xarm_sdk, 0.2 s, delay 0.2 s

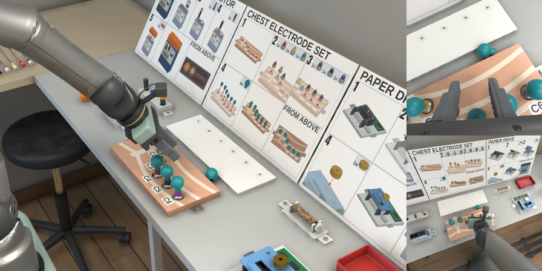R 466 62 925, 58 -16 -80, -34 -94 -6, 37. Camera -43 -967 1707, 42 73 -55, 86 -51 -2
arm.set_servo_cartesian([465.9, 61.5, 924.9, -175.7, -36.8, -22.6])
arm.set_gripper_position(289)

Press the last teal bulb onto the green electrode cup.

arm.set_servo_cartesian([474.5, 56.2, 923.6, -175.5, -32.5, -13.3])
